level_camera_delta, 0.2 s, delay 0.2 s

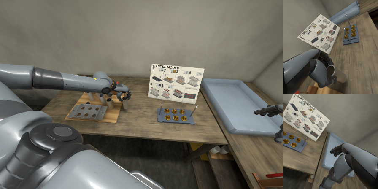R 504 348 182, 1 100 -1, 32 1 95, 96, tips 17 -13 122, 29 106 123, 6 107 125, -18 107 121. L -121 494 457, 0 100 -2, -83 -1 -55, 31, tips 17 -22 123, 26 -70 124, 6 -70 124, -13 -41 58. Base. Head 27 45. Camera 646, 0 70 71, 100 0 0

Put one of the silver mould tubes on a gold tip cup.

R500500500t500500500i500500500m500500500r500500500 L598499523501499500485t502483496i499509498m500508497r500500499 B500500500
